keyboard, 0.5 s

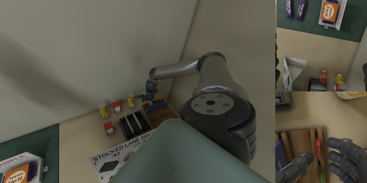R 76 737 562, -6 99 14, -41 -16 90, 20, tips 0 -19 145, 23 18 147, 0 18 147, -23 17 147. L -517 282 86, 0 100 0, -51 0 86, 126, tips 0 76 145, 23 -74 147, 0 -74 147, -23 -74 147. Base. Head -46 47. Camera 799, 0 74 67, 100 0 0

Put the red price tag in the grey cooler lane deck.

R> d1 f14 x18 thumb 0 6 0 index 0 -6 0 middle 0 -7 0 ring 0 -8 0
